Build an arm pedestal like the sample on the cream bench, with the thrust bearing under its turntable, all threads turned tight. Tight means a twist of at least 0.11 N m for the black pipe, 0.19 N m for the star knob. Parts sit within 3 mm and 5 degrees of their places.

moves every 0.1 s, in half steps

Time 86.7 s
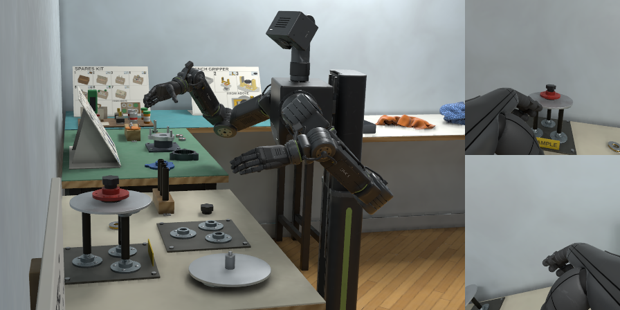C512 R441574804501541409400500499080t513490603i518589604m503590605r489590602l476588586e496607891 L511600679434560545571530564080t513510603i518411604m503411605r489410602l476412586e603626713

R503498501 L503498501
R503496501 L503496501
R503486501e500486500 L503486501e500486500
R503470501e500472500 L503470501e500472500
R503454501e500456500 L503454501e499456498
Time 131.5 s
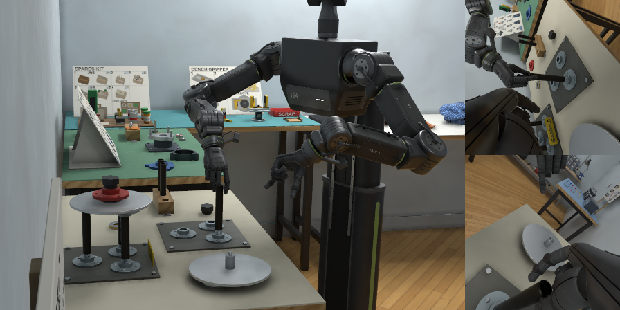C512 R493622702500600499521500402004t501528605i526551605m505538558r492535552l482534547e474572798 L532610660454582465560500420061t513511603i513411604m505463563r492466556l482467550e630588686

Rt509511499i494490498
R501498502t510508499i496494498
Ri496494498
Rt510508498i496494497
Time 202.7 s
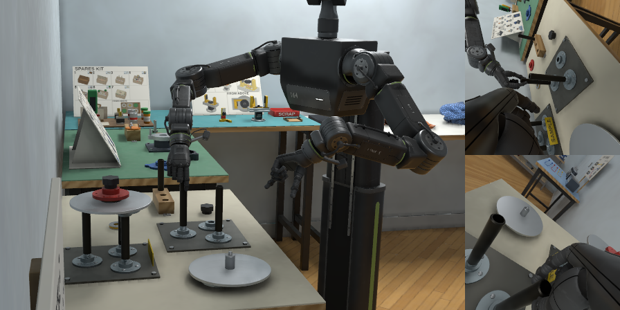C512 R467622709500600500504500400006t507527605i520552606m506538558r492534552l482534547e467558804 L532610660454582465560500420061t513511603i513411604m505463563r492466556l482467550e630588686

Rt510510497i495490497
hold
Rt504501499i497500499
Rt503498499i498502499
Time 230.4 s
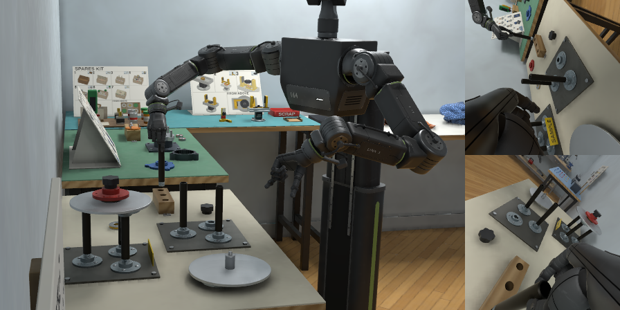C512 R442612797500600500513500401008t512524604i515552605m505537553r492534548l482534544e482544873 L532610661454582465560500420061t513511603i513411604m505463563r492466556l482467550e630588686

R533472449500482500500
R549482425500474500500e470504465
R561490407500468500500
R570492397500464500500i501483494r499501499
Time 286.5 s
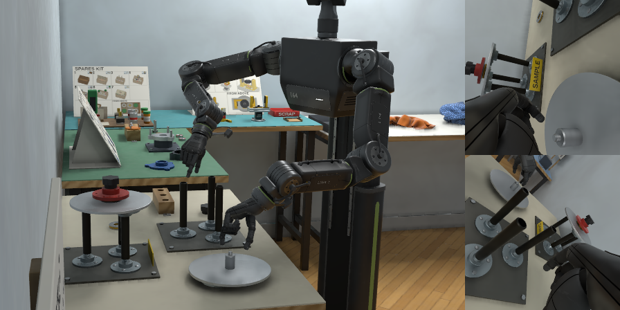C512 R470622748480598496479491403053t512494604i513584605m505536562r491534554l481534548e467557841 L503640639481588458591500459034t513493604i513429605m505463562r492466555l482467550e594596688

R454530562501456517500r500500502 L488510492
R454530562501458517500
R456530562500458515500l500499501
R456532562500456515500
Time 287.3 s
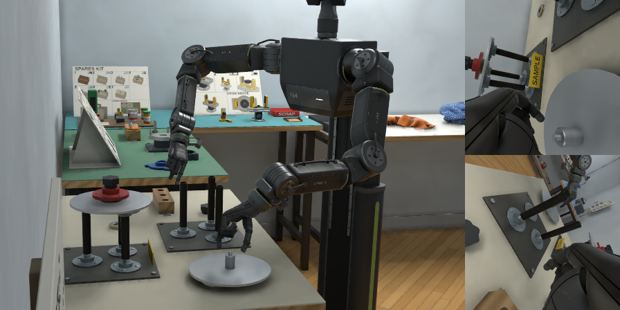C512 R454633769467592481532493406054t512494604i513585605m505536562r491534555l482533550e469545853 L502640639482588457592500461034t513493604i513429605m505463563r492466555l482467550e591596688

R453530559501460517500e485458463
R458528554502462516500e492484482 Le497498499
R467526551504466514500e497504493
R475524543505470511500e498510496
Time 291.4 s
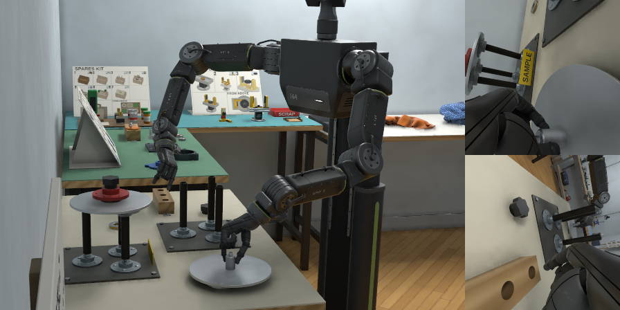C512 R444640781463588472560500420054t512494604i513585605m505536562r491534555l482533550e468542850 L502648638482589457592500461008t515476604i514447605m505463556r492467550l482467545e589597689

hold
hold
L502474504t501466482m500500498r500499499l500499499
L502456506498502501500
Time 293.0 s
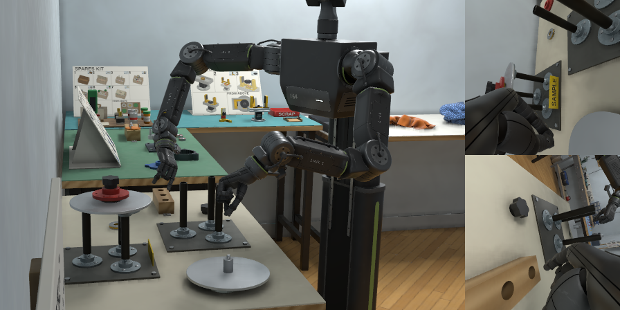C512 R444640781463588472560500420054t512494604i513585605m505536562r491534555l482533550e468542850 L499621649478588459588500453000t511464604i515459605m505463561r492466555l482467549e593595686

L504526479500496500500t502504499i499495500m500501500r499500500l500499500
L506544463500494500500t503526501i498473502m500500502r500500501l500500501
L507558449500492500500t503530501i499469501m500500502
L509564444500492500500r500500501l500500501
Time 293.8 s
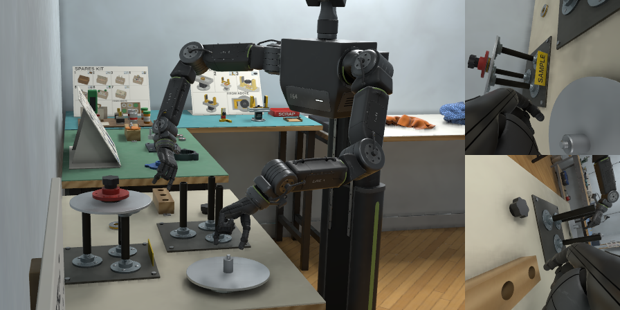C512 R444640781463588472560500420054t512494604i513585605m505536562r491534555l482533550e468542850 L500638634481588458592501460036t512494604i513427606m505464562r492466555l482467550e588594686

L505516485
hold
hold
hold
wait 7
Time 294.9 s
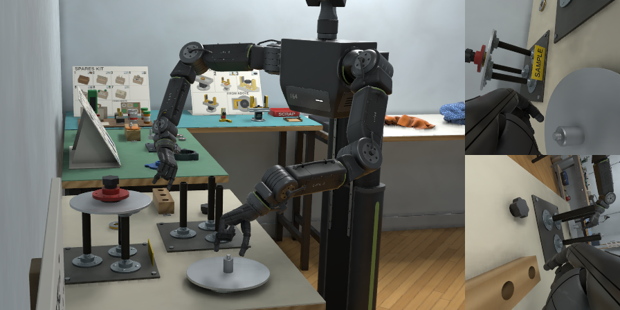C512 R444640781463588472560500420054t512494604i513585605m505536562r491534555l482533550e468542850 L501640632481588457592500461035t512494605i512428606m505464562r492466555l482467550e587594686

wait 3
L503512501t500497500i500502500
L503526501t500496500i500503500
L503534501t500496500
L503534501t500496500i500503500
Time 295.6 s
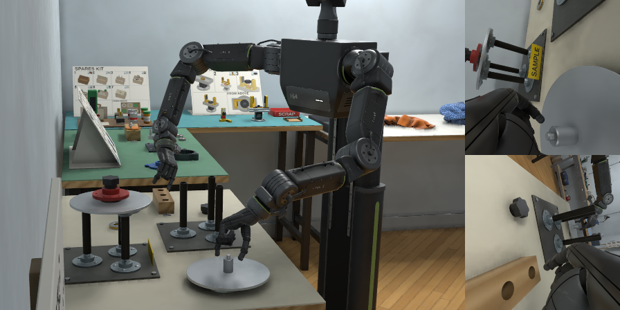C512 R444640781463588472560500420054t512494604i513585605m505536562r491534555l482533550e468542850 L501644632481588457592500461030t512490605i512431606m505464562r492466555l482467550e586594686

L503530501t500496500i500504500
L503524501t500496500i500504500
L503514501t500496500i500506500
Lt500496500i500506500
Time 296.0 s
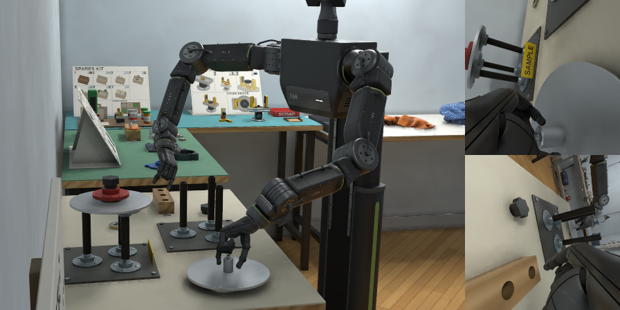C512 R444640781463588472560500420054t512494604i513585605m505536562r491534555l482533550e468542850 L501649632481588457592500461023t512486605i512435606m505464562r492466555l482467550e585594687

Lt500496500i500507500
Lt500496500i500507500
Lt500496500i500507500
Lt500495500i500507500
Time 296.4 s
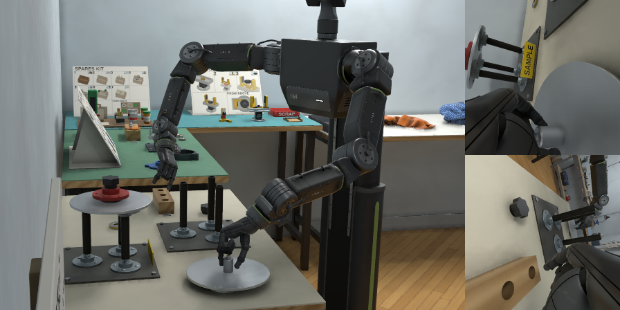C512 R444640781463588472560500420054t512494604i513585605m505536562r491534555l482533550e468542850 L501649632481588457592500461015t513481605i512443606m505464562r492466555l482467550e584594687

Lt500495500i500502499
Lt500495500
Lt500498500
Lt501487496i503519495m500500499r500500499l500500499
L502498499t503474489i506531487m500500497r500500498l500500498
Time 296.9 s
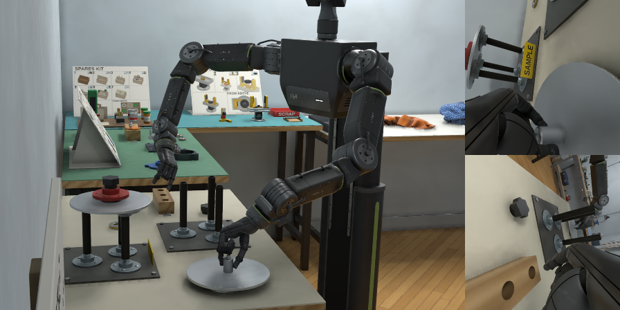C512 R444640781463588472560500420054t512494604i513585605m505536562r491534555l482533550e468542850 L501649632481588457592500461010t513476605i512444606m505463562r492466555l482467550e584594687

L502496499t504465482i508539478r500500497
L504492500i508538479m500500497l501500498
L504490500m500500497r500500498l501499498
L503488501r500500498
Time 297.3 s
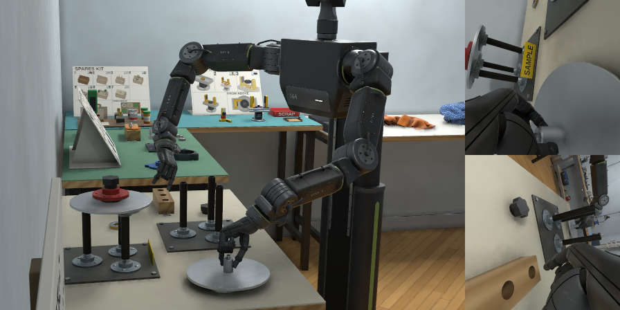C512 R444640781463588472560500420054t512494604i513585605m505536562r491534555l482533550e468542850 L501649632481588457592500461008t513475604i513445606m505463558r492467552l482467547e585594687

L503488501i508538478m500500497r500500498l500500498
hold
Lm500500498r500500498l500500498
hold
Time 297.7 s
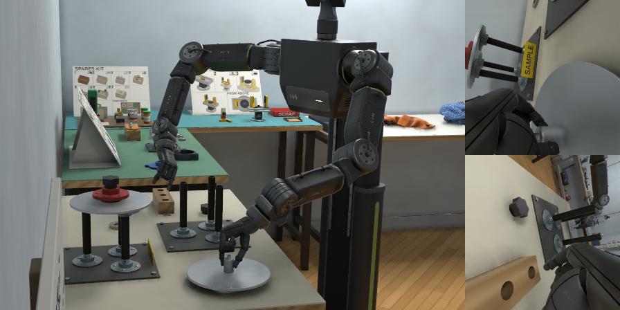C512 R444640780463588472560500420054t512494604i513585605m505536562r491534555l482533550e468542850 L501648632481588457592500461008t514475604i513445606m505463555r492467550l482466545e585594687

Lm500499498r500499498l500499498
hold
hold
L502478504
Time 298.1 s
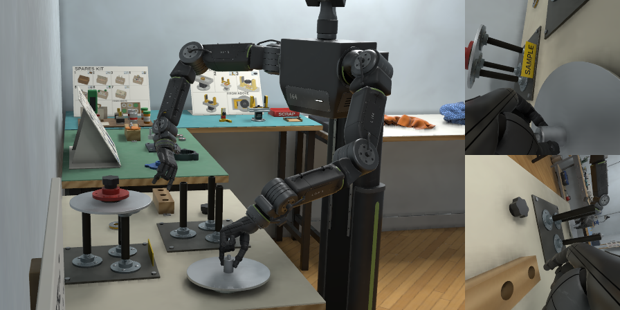C512 R444640780463588472560500420054t512494604i513585605m505536562r491534555l482533550e468542850 L501648632481588457592500461009t514475604i513445606m505462553r492466548l482466543e585594687

L502466504r500499499l500499500
L502448506500502500500
L502436510500504500500
L500414520500506500500
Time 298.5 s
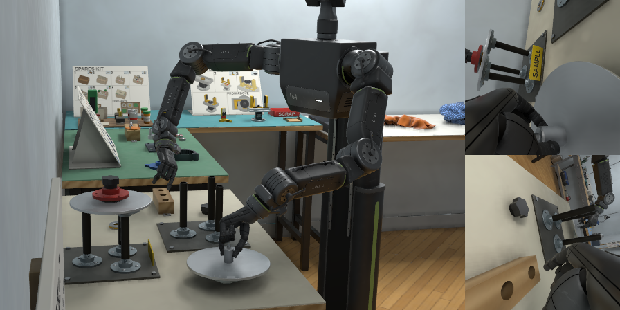C512 R444640780463588472560500420054t512494604i513585605m505536562r491534555l482533550e468542850 L500641633481588457591500460008t515475604i513445606m505462553r492465547l482465543e587594686

L498406531500508500500
L496402543500510500500
L492408553500510500500
L489414563500510500500
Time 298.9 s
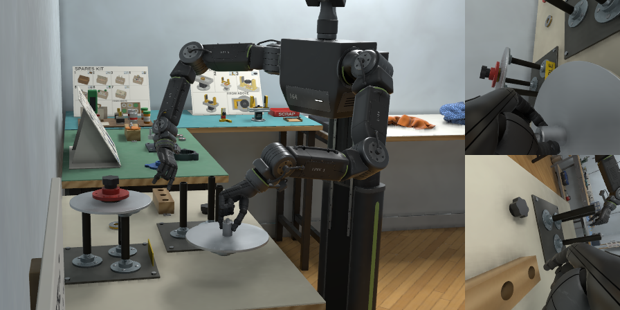C512 R444640780463588472560500420054t512494604i513585605m505536562r491534555l482533550e468542850 L499626640479588458589500455008t515475604i513445606m505462553r492465547l482465543e591593684

L486420571500510500500
L485428578500510500500
L484434582501510502500
L484440587501510502500
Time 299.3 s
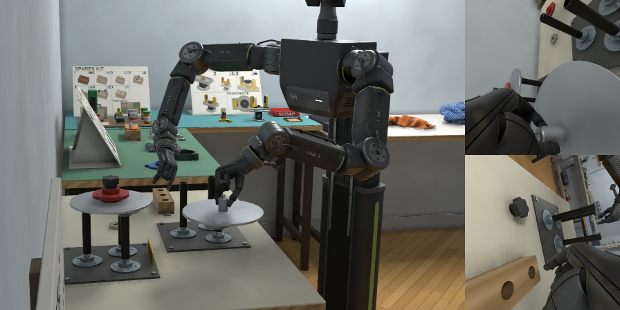C512 R444640780463588472560500420054t512494604i513585605m505536562r491534555l482533550e468542850 L496614653477588459586500450008t515475604i513445606m505462553r492465547l482465543e592593684

L485446589501510502500
L482450592500510500500t500467482r499499500e492490492
L482454592500510500500e494480481
L481458595502510499500e491476478
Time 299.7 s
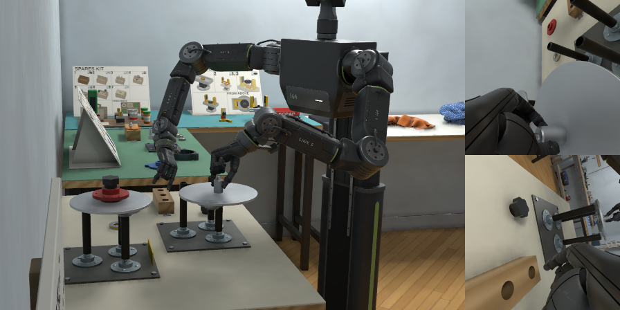C512 R444640781463588472560500420054t512494604i513585605m505536562r491534555l482533550e468542850 L493607668474588460584499445008t514475604i513445606m505462553r491464547l482465543e591593683

L484462596503512501500e486478482
L482468596503512501500e479480487
L482470596501510502500e475478487
L482474596500510500500e470480491
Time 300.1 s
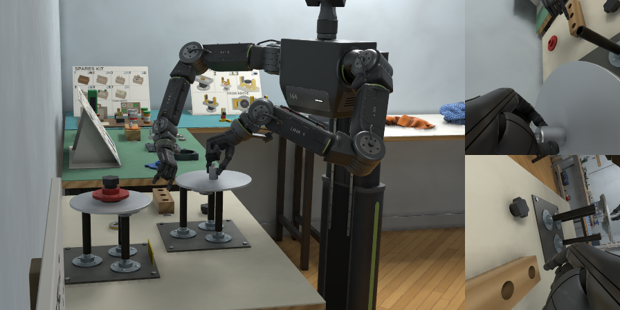C512 R444640781463588472560500420054t512494604i513585605m505536562r491534555l482533550e468542850 L489603684472588462580500440008t514475604i513445606m505462553r491464547l482465543e589589681

L482476596500510500500e468480492
L483480594502510499500e463488500
L485484589503510501500e462496507
L486490580503508501500e466496508
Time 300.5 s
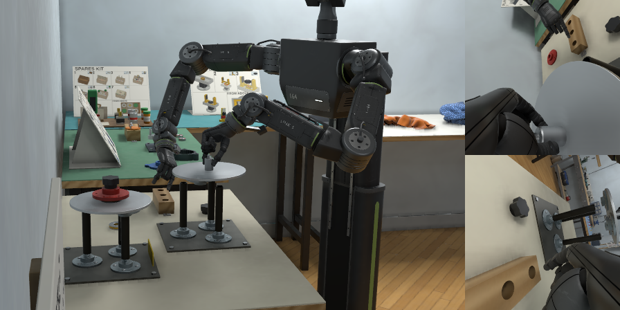C512 R444640781463588472560500420054t512494604i513585605m505536562r491534555l482533550e468542850 L485601700470588464576500436008t514475604i513445606m505462553r491464547l482465543e583587681

L489492572501508502500e469490504
L491498562e472492505
L494502552500506500500
L495510541
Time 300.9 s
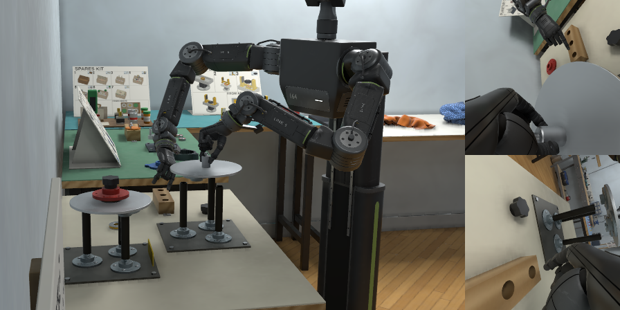C512 R444640781463588472560500420054t512494604i513585605m505536562r491534555l482533550e468542850 L483602710469588465574500433008t514475604i513445606m505462553r491464547l482465543e578587682

L499514529500504500500
L502510516
L505502507501502502500
hold
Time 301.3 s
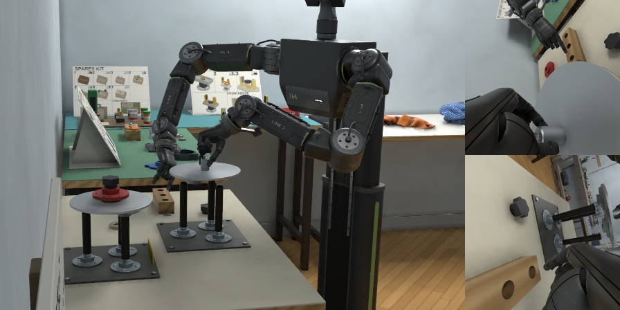C512 R444640781463588472560500420054t512494604i513585605m505536562r491534555l482533550e468542850 L483605713468588466573500432008t514475604i513445606m505462553r491464547l482465543e578588684

hold
Lt500467483
hold
L505492502500506500500
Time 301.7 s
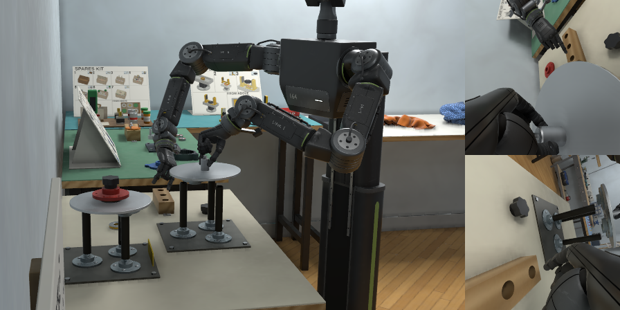C512 R444640781463588472560500420054t512494604i513585605m505536562r491534555l482533550e468542850 L483605713468588466573500432008t513475604i513445606m505462553r491464547l482465543e578588684

L505492502500516500500
L506492500500524500500
L506492500500532500500
L506490498501536502500
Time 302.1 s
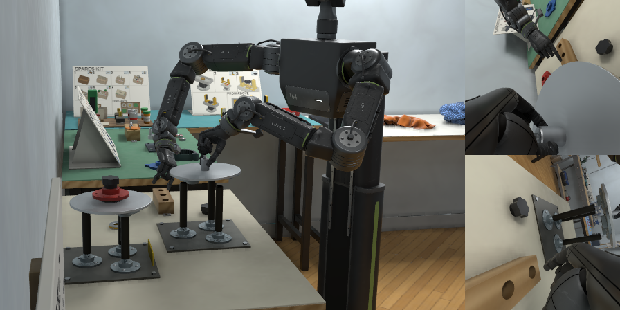C512 R444640781463588472560500420054t512494604i513585605m505536562r491534555l482533550e468542850 L483605713463588471562500421008t513475604i513445606m505462553r491464547l482465543e578586682

L506490498501538502500
L506490500501540502500
L508492499500542500500
L507492497500544500500
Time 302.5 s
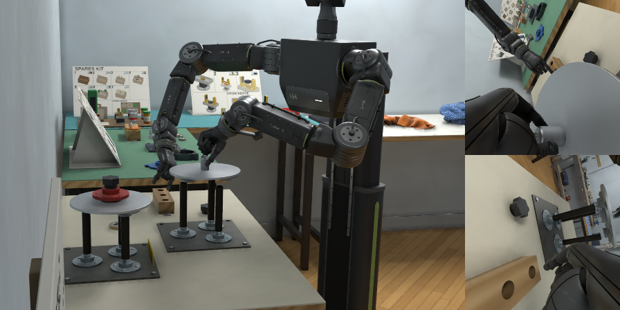C512 R444640781463588472560500420054t512494604i513585605m505536562r491534555l482533550e468542850 L483605713457588481541500409008t513475604i513445606m505462553r491464547l482465543e578583679

L506492498500544500500
L506492498500544500500
L506492498500544500500
L506492498500542500500
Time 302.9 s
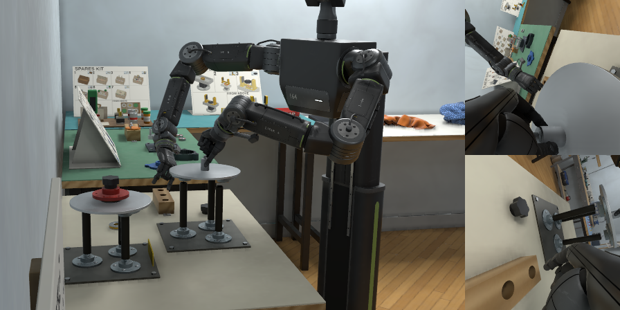C512 R444640781463588472560500420054t512494604i513585605m505536562r491534555l482533550e468542850 L483605713454588493515500401008t513475604i513445606m505462553r491464547l482465543e576581679

L506492498501540502500e475474493
L506492500501536502500e476466488
L506492500498532501500e477460486
L506490498500526500500e479468491
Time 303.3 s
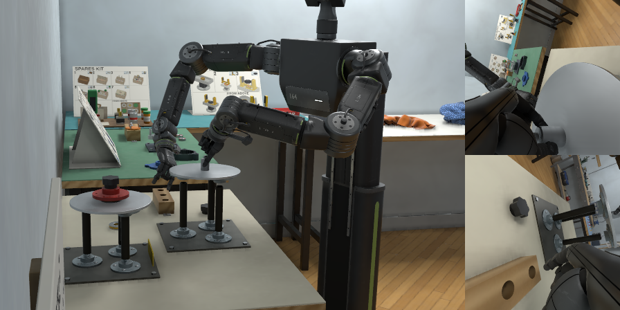C512 R444640781463588472560500420054t512494604i513585605m505536562r491534555l482533550e468542850 L483605713453588503494500400008t513475604i513445606m505462553r491464547l482465543e572576677

Le485478495
L504492500500506500500
hold
hold
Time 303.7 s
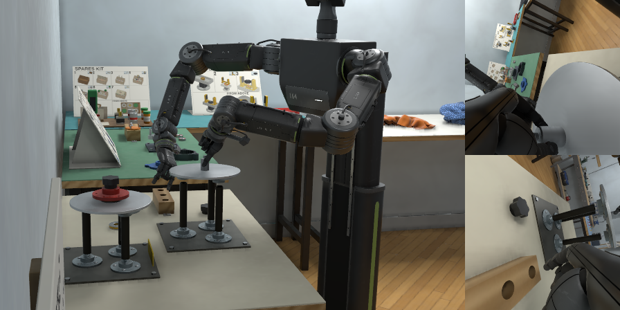C512 R444640781463588472560500420054t512494604i513585605m505536562r491534555l482533550e468542850 L483605713453588505489500401008t513475604i513445606m505462553r491464547l482465543e571574677

hold
hold
hold
L508492499
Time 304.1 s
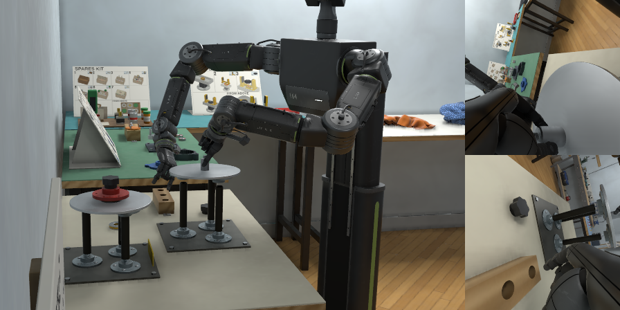C512 R444640781463588472560500420054t512494604i513585605m505536562r491534555l482533550e468542850 L483605713453588505489500401008t513475604i513445606m505462553r491464547l482465543e571574677

hold
hold
hold
hold
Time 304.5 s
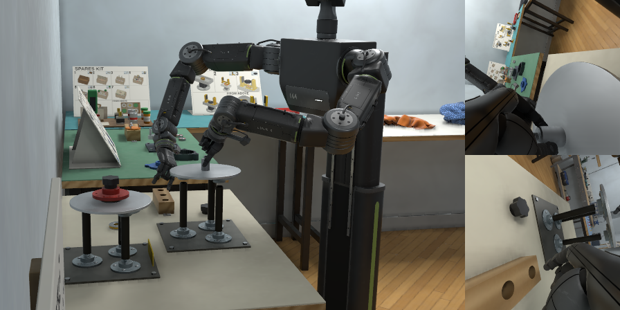C512 R444640781463588472560500420054t512494604i513585605m505536562r491534555l482533550e468542850 L483605713453588505489500401008t513475604i513445606m505462553r491464547l482465543e571574677

L504494500502498499500e497494497
L504496500504494498500e500494496
L504498500506492498500e501490493
L506498500
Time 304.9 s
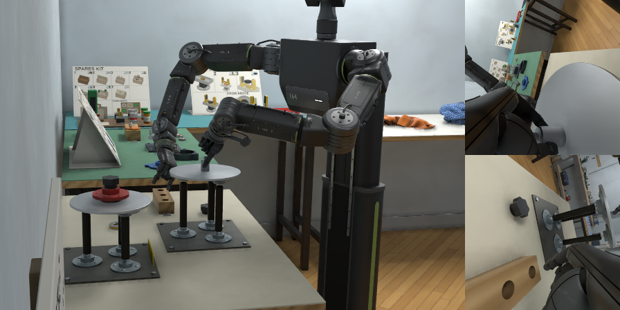C512 R444640781463588472560500420054t512494604i513585605m505536562r491534555l482533550e468542850 L483606713454589506493503400008t513475604i513445606m505462553r491464547l482465543e571573676

L506498500504496500500
L506502500
L504504500
L504504500e498498501
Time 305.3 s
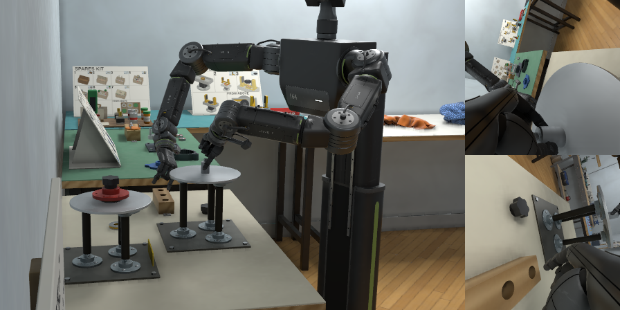C512 R444640781463588472560500420054t512494604i513585605m505536562r491534555l482533550e468542850 L483607712454589506494504400008t512475604i513445606m505462553r491464547l482465543e572574676

L505504502e496500502
L507504501e498500501
L506504500e496502502
L506504500e496502502
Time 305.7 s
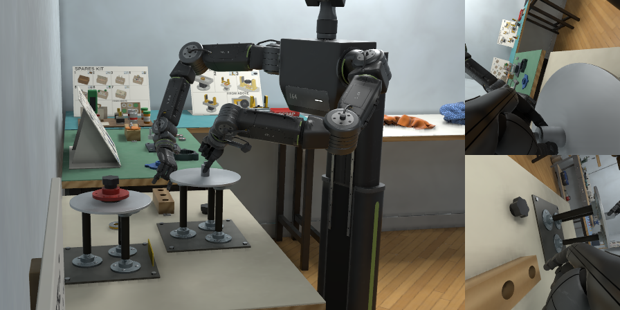C512 R444640781463588472560500420054t512494604i513585605m505536562r491534555l482533550e468542850 L483610712454589506494504400008t512475604i513445606m505462553r491464547l482465543e572574676

L504504500e496502502
L504504500e497502503
L504504500e497502503
L504504500e497502503
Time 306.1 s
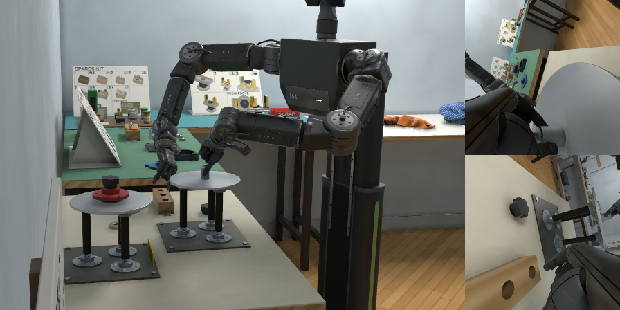C512 R444640781463588472560500420054t512494604i513585605m505536562r491534555l482533550e468542850 L483612712454589507494504400008t512475604i513445606m505462553r491464547l482465543e572575676

Le496502502
hold
hold
hold
R493500479501508502500 L504500500t502474489i506531485
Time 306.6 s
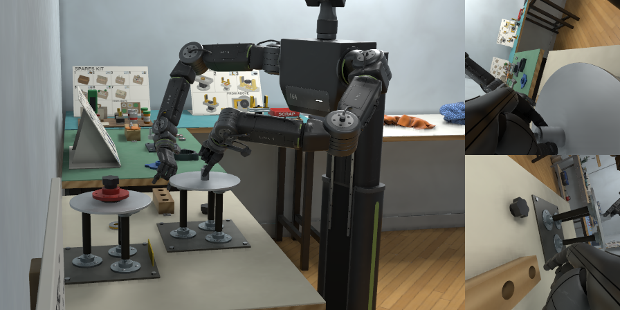C512 R444640781463588472560500420054t512494604i513585605m505536562r491534555l482533550e468542850 L483612712454589507494504400008t512475604i513445606m505462553r491464547l482465543e572575677

R483502453499516503500e492526475 L504498500t501491498i502511497
R468504422498526505500e491536463 Lt500501500i500499500
R457506403499534507500 L504492500i500498500
R452506390497540508500 L504474500t500501500i500498500
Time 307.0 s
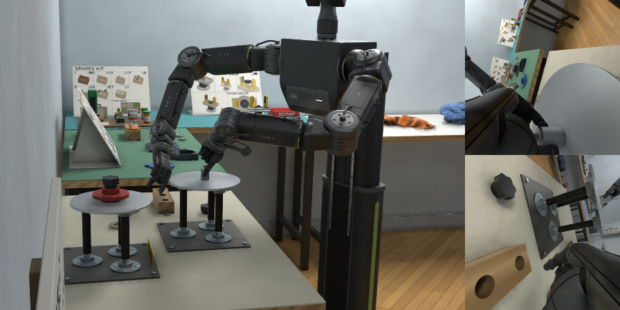C512 R439641770458588477549500413054t512494604i513585605m505536562r491534555l482533550e466546844 L483612713454589506494504400012t512478604i513443606m505462553r491464547l482465543e572575677

R451510384497542508500 L504454498t500501500i500498500
R450512380497542508500 L508442492498496501500t500505500i500495500m500500502r500501501l500501501
R450514380498542510500 L513444484498490501500t500510500i500491500m500501505r500501504
R451518384498540510500 L524456464499486503500t500514500i500487499m500502506r500501503l500501502
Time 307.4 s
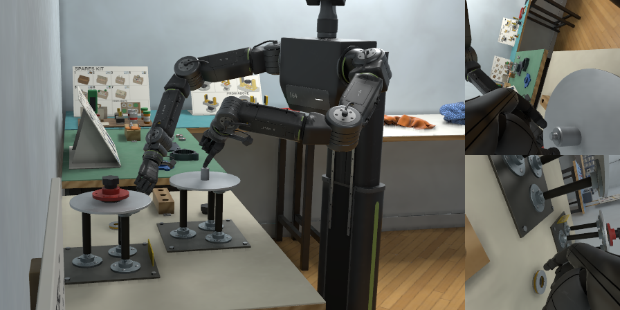C512 R429644750450586487527501404054t512494604i513585605m505536562r491534555l482533550e464554828 L484604711454588505496503400020t512483604i513438606m505463555r491465549l481465544e573571674

R454520389498540510500 L534470442498482505500t500511500m500501506r501502503l501502503
R458524400497536508500 L546486418498478505500m500500504r501502503l501501504
R463526411497532508500 L554502402498476505500i500498500m500499503
R472530432497528508500 L560516395498474505500r500500502l500500502e589494474
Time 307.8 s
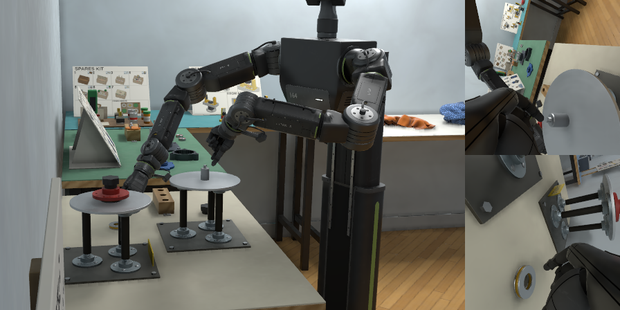C512 R421648733445584498505501400054t512494604i513585605m505536562r491534555l482533550e467563809 L490600699451587498508502400035t512493604i513428605m505464561r492467553l482467548e584570670

R483532453499522507500 L559524393496472506500
R492524475498514505500 L557530394496472506500r500500501l500500501
L556532396496472506500r500500501l500500501
L556536401496472506500r500499502
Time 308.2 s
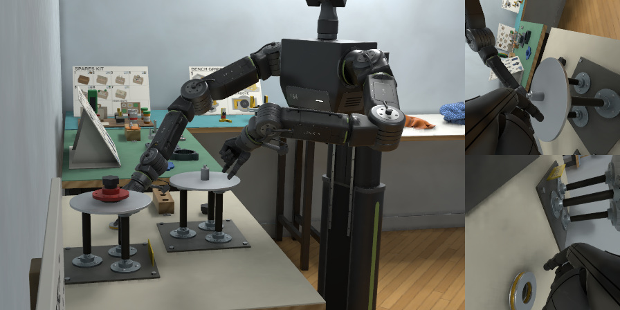C512 R418653727443582503495500400054t512494604i513585605m505536562r491534555l482533550e472570800 L500605679449585488525501403036t512494604i513428605m505463562r492467554l482467549e599569667

L555536403496474506500
L550536412496476506500
L545532421495478504500
L537528433497480503500
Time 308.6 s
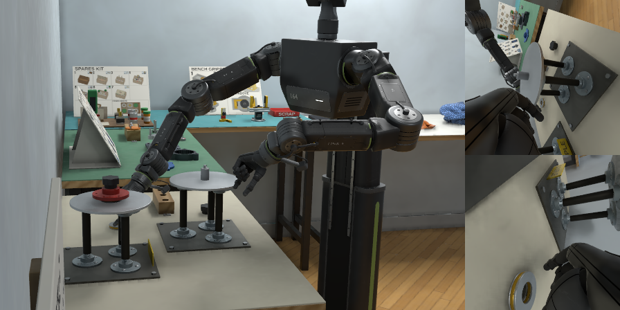C512 R418653727443582502495500400054t512494604i513585605m505536562r491534555l482533550e472571800 L508612663448583479539501408036t512494604i513428605m505463562r492466556l482467550e610569667

L530524446497484503500e522496502
L518516466
hold
L504500498
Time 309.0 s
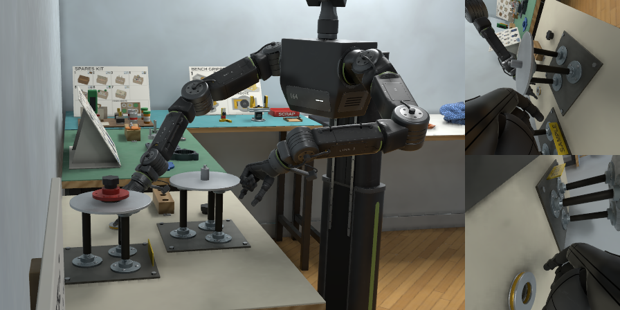C512 R418653727443582502495500400054t512494604i513585605m505536562r491534555l482533550e472571800 L512615655449582474545500411036t512494604i513428605m505463562r492466556l482467550e613569667

hold
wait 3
L500498504
R502498504 L498498505
hold
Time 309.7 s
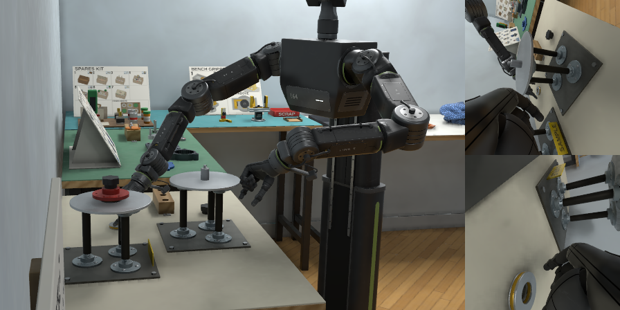C512 R418653727443582502495500400054t512494604i513585605m505536562r491534555l482533550e472570800 L512615655449582474545500411036t512494604i513428605m505463562r492466556l482467550e613569667

hold
hold
R502506504t501504500i500498500
R502512504t501506500i500496500
R502518504t500506500i500496500
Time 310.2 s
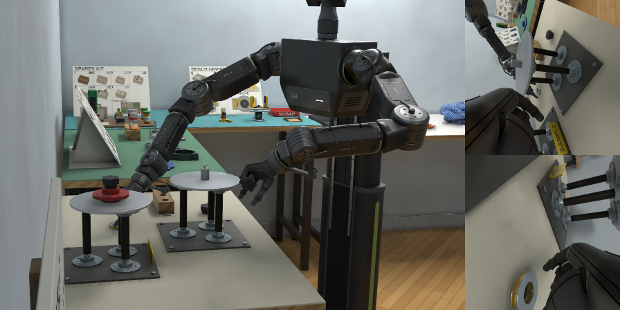C512 R418654727443582502495499400049t513497604i513582606m505536562r491534555l482533550e473571800 L512615655449582474545500411036t512494604i513428605m505463562r492466556l482467550e613569667

R500516504t500506500i500496500
R502516504t500506500i500495500
R502512504t500506500
R502506504t500505500i500496500
